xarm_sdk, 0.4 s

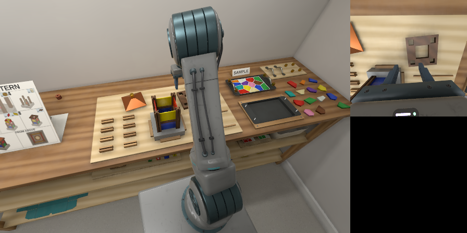R 591 -90 144, 1 0 -100, 2 -100 0, 54. Camera -4 128 682, 59 -18 -78, -29 -96 0
arm.set_servo_cartesian([590.8, -89.7, 144.3, -180.0, -0.3, 1.0])
arm.set_gripper_position(416)

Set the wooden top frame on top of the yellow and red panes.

arm.set_servo_cartesian([601.1, -102.2, 76.6, -180.2, 0.0, 1.1])
